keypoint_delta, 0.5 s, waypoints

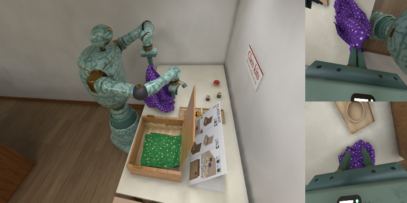R 57 806 850, 0 100 1, -46 1 -89, 33. L -102 619 1024, 0 100 0, -98 0 22, 3. Base. Camera 959, -10 70 70, 99 14 0

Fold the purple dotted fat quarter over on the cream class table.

R500500500500500499500500499 L500500500505500499496500501 B500500500
